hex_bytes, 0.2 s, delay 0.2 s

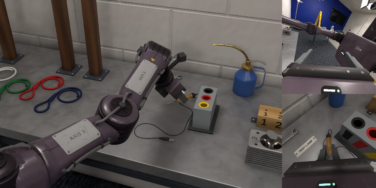R 126 752 1044, 51 81 29, 49 0 -87, 17. L -441 507 816, 65 11 -75, -70 -29 -65, 110. Camera 782, -1 58 82, 100 2 0

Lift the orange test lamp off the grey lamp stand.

67E80167B8837FD742FDF800800801800800800000
